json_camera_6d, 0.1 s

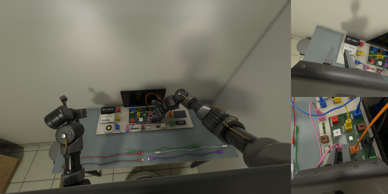R 36 145 858, -60 52 60, -7 -78 62, 16. L -370 92 691, -10 4 99, 99 -13 10, 29. Base. Head -5 52. Camera 826, 0 -62 -79
{"right": {"position": [0.036, 0.145, 0.858], "rotation": [-0.794, -0.332, -0.509, -0.069, -0.784, 0.617], "gripper": 0.016}, "left": {"position": [-0.370, 0.092, 0.691], "rotation": [-0.130, -0.991, 0.032, 0.987, -0.126, 0.102], "gripper": 0.029}, "base": [0.000, 0.000, 0.000], "head": [-0.086, 0.906]}

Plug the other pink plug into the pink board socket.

{"right": {"position": [0.036, 0.148, 0.863], "rotation": [-0.799, -0.328, -0.504, -0.068, -0.783, 0.618], "gripper": 0.000}, "left": {"position": [-0.370, 0.092, 0.691], "rotation": [-0.130, -0.991, 0.032, 0.987, -0.126, 0.103], "gripper": 0.029}, "base": [0.000, 0.000, 0.000], "head": [-0.086, 0.906]}
